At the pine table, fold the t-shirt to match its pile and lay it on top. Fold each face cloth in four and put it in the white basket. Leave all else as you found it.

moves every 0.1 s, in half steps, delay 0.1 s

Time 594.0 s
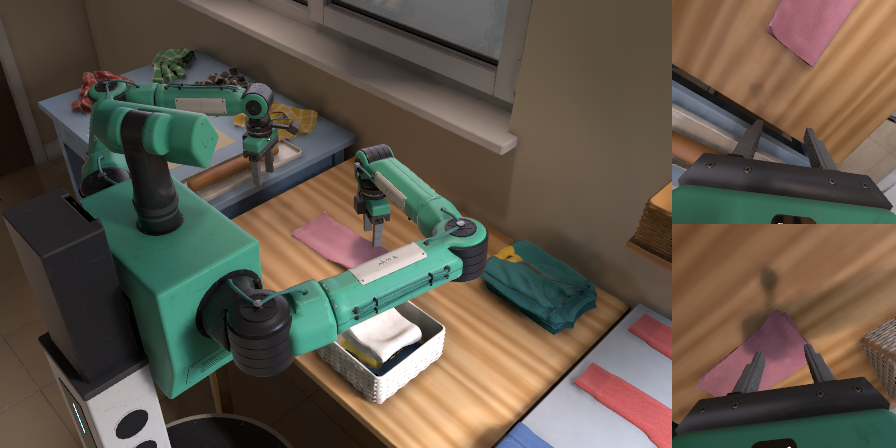C538 R524759563501600496532496405058e559697480 L450747608501600495467495406060e359695615

R485518491503470500500 L436496469504478502500
R482520491504470502500 L435496465504478502500
R485522491504470502500 L436496462503480503500
R487524490503470500500 L434496460503478503500
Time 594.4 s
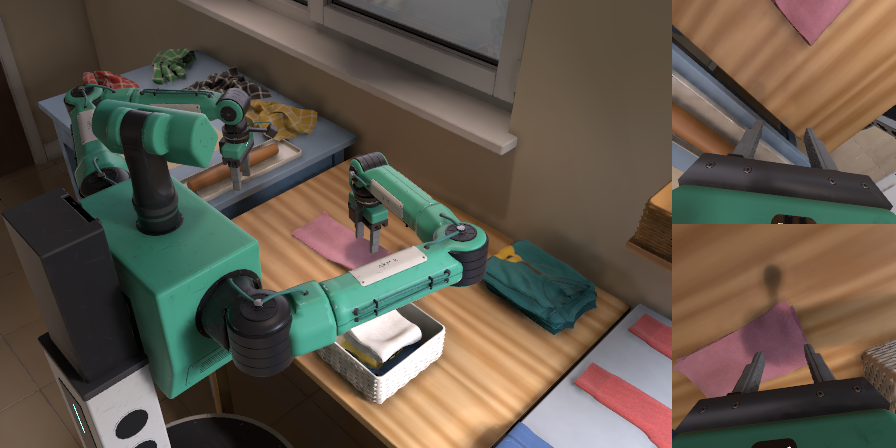C538 R521764562500600498552498415058e559700479 L437746601501600498483498402060e345697611

R487526490501470502500 L437498461503478500500
R489520493501476502500 L448498465503482500500
R493514495503482500500 L463498473501488502500
R496506495503490500500 L482498484
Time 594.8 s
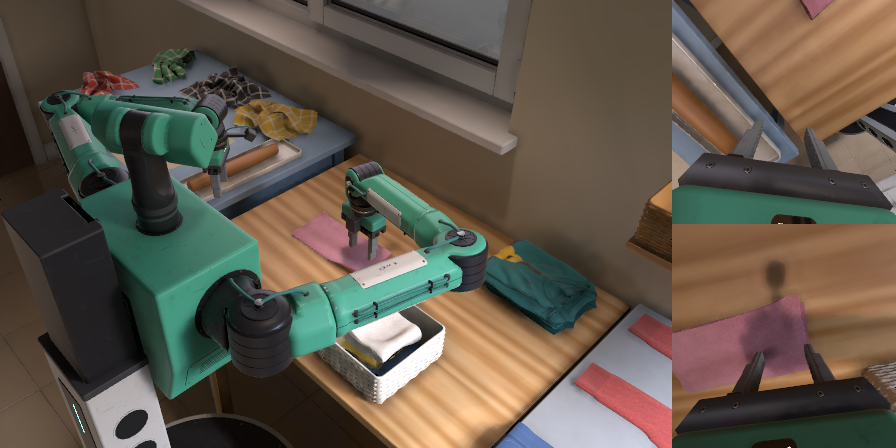C538 R518768561500600500568500426058e560703479 L425746594501600500497500400060e333698604

hold
R499498498
hold
hold
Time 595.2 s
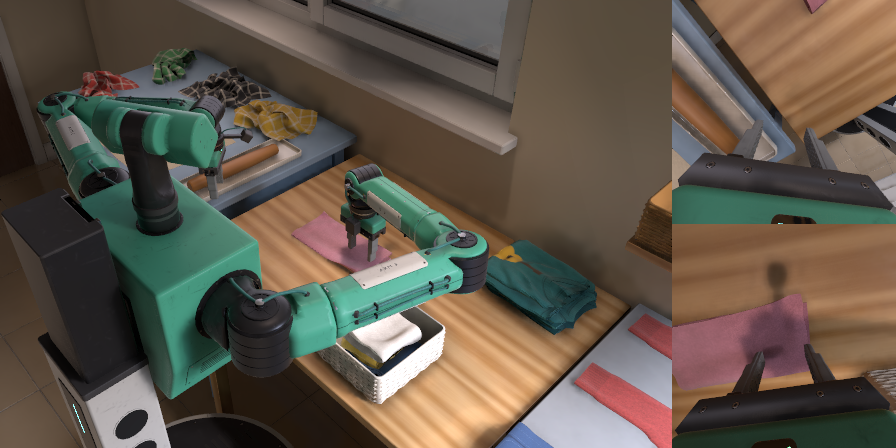C538 R518769561500600500570500428058e560704478 L424746593500600500498500400060e331698603

R500504497
R500510497
R502516496
R502520496
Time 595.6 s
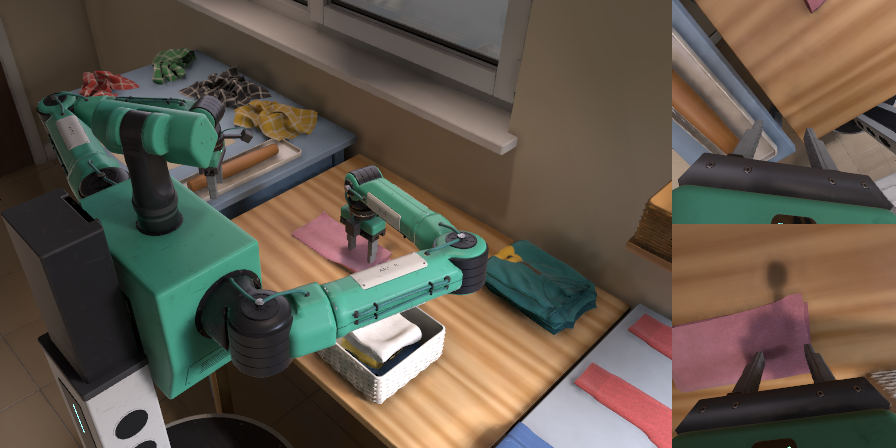C538 R518771561500600500570500428058e560704478 L423746593500600500498500400060e331698603

R502522496
R500522497500500500500
R500518497
R500514497
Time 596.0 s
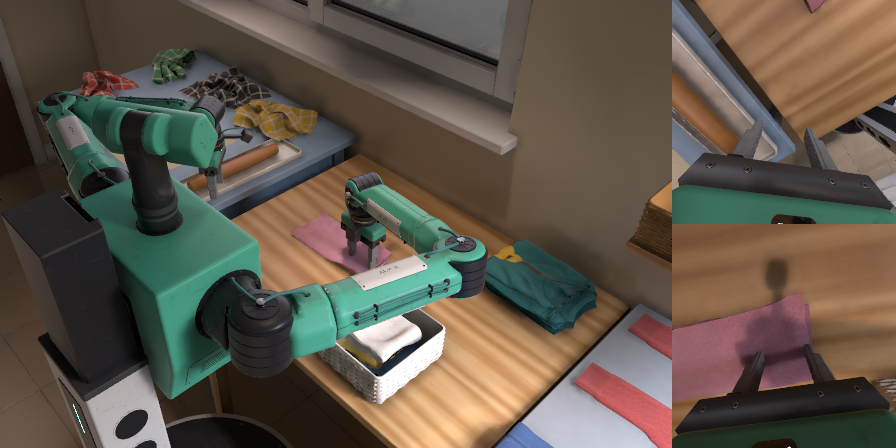C538 R518775560500600500570500428058e560707478 L423746593500600500498500400060e331698603

hold
R500510497
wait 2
R500510497500500500490
R500510497500500500490
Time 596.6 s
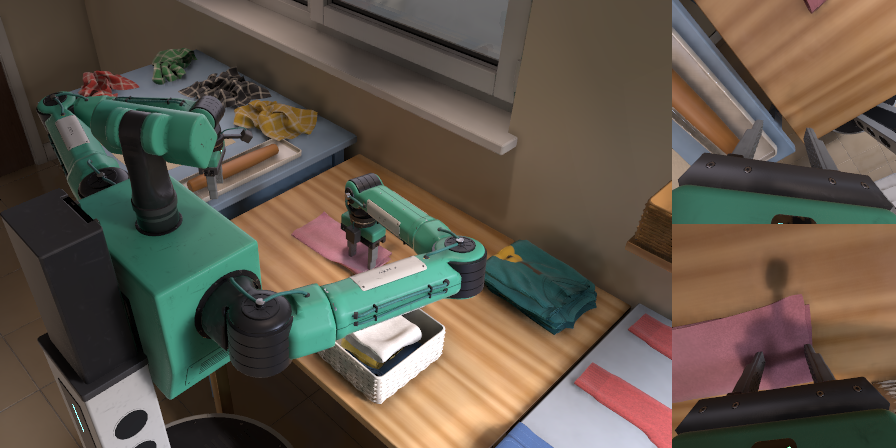C538 R518776560500600500570500428058e560707478 L423746593500600500498500400060e331698603

R500510497500500500490
R499510496498500501490
R499510496498500501490
R499510496500500500490
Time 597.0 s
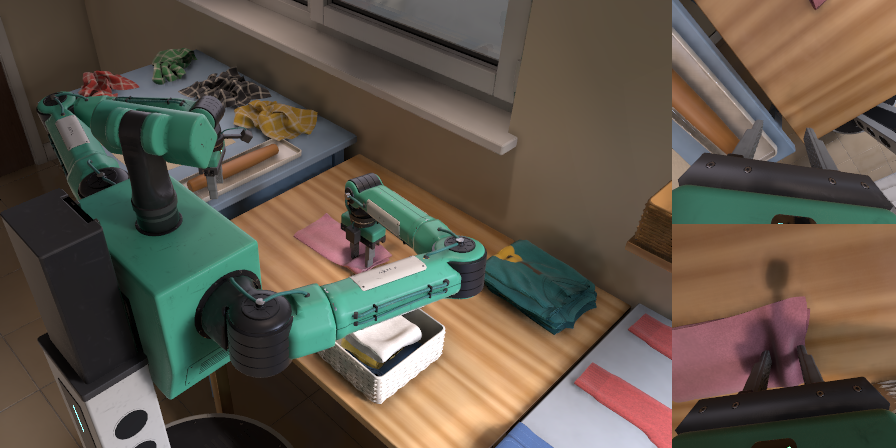C538 R518776561500600500570500428039e560707479 L423746593500600500498500400060e331698603

R499510496500500500490
R501510494500500500490
R502510496498500501490
R502510496498500501490
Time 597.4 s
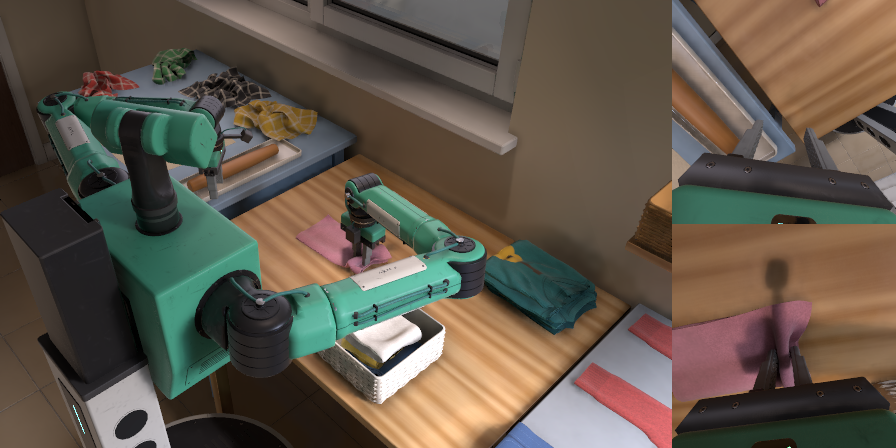C538 R518776561500600501570500428021e560707478 L423746593500600500498500400060e331698603

R499510496500500500491
R501510494500500500493
R501510494499500498493
R501510494497500500494
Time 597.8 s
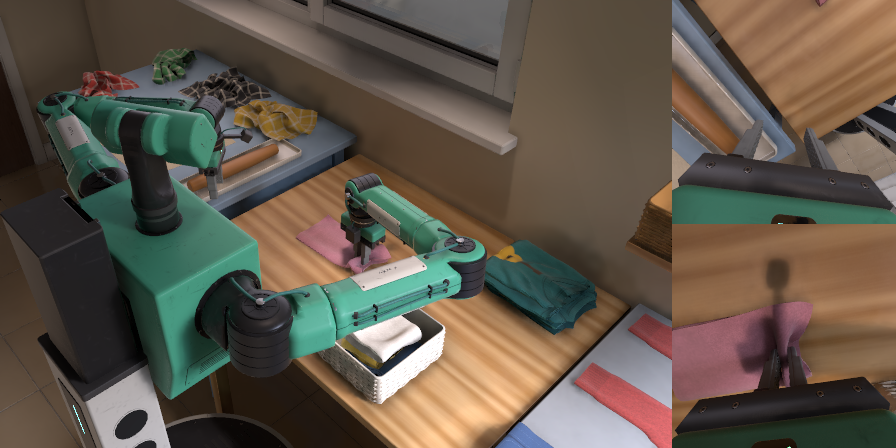C538 R518776561500600501570501428013e560707478 L423746593500600500498500400060e331698603

R501510494498500501494
R501510494500500500494
hold
hold
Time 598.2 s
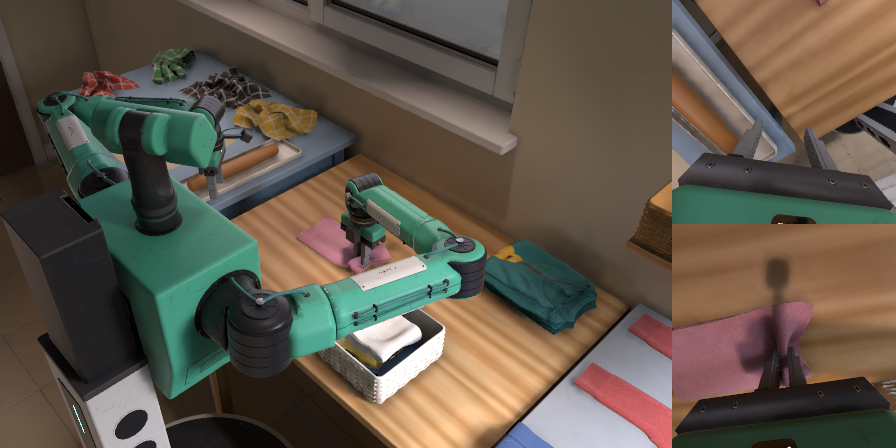C538 R518776561500600501570501428012e560707478 L423746593500600500498500400060e331698603

hold
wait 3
R500500497
R497490500
R493478503
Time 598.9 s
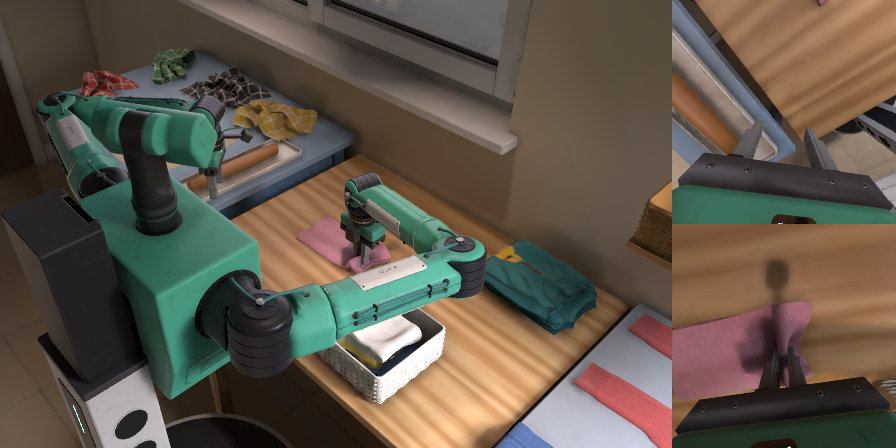C538 R518775561500600500570500428011e560707479 L423746593500600500498500400060e331698603

R488466510
R483460514497500497500
R483460517493500495500
R480462519492500493500
